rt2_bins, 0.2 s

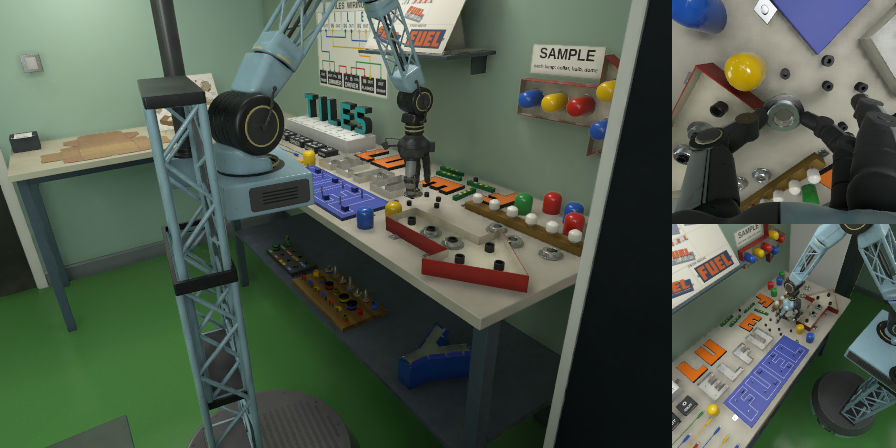R 607 145 100, 1 0 -100, 67 74 1, 42, tips 0 -34 176, 30 96 176, 0 32 178, -30 97 176. Camera -162 -1074 630, 34 84 -42, 92 -39 -4

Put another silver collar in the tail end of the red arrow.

0 107 97 128 129 129 131 209 128 128 128 128 128 128 128 128 128 128 128 128
